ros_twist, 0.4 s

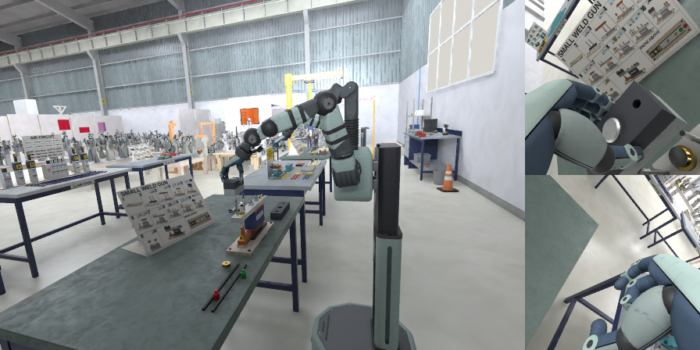R 510 -408 314, 0 0 -100, 98 -20 0, 26, tips 13 13 91, 13 66 91, 5 37 62, -8 34 55. L 503 361 289, 1 0 -100, -100 1 -1, 40, tips 13 -13 105, 19 -65 105, 3 -65 105, -10 -65 102. Base. Camera 50 1348 518, 31 -93 -19, -95 -31 -6

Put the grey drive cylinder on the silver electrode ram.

right_twist: {linear: {x: 0.000, y: 0.000, z: 0.000}, angular: {x: 0.00, y: 0.00, z: 0.00}}
right_gripper: {position: 0.026}
right_thumb: {thumb_x: 0.000, thumb_y: 0.000, thumb_z: 0.000}
right_index: {index_x: 0.000, index_y: 0.000, index_z: 0.000}
right_middle: {middle_x: 0.000, middle_y: 0.000, middle_z: 0.000}
right_ring: {ring_x: 0.000, ring_y: 0.000, ring_z: 0.000}
left_twist: {linear: {x: -0.039, y: -0.004, z: -0.019}, angular: {x: -0.01, y: 0.04, z: -0.08}}
left_gripper: {position: 0.025}
left_thumb: {thumb_x: 0.000, thumb_y: 0.000, thumb_z: 0.000}
left_index: {index_x: 0.000, index_y: 0.000, index_z: 0.000}
left_middle: {middle_x: 0.000, middle_y: 0.000, middle_z: 0.000}
left_ring: {ring_x: 0.000, ring_y: 0.000, ring_z: 0.000}
cmd_vel: {linear: {x: 0.000, y: 0.000}, angular: {z: 0.000}}
